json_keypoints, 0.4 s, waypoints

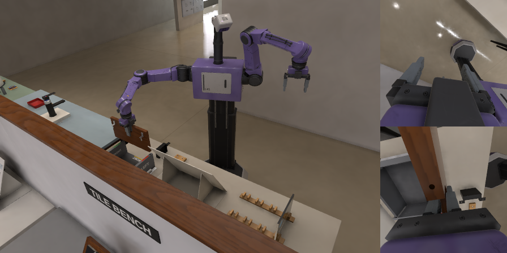R 518 -484 209, 0 -1 -100, -94 35 0, 18. L 346 465 498, 0 0 -100, 0 -100 0, 94. Base. Camera 1714 300 1157, -79 -25 -56, -26 96 -6
{"right": {"points": [517.9, -482.8, 329.1, 535.8, -490.3, 209.1, 500.3, -477.1, 209.0]}, "left": {"points": [346.3, 464.7, 618.2, 346.2, 407.8, 498.1, 346.2, 521.8, 498.3]}, "base": [0.0, 0.0, 0.000]}

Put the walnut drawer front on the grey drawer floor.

{"right": {"points": [511.7, -442.0, 320.7, 521.4, -445.8, 200.8, 502.1, -438.7, 200.7]}, "left": {"points": [345.4, 465.6, 618.0, 345.7, 408.6, 498.0, 345.7, 522.6, 498.1]}}
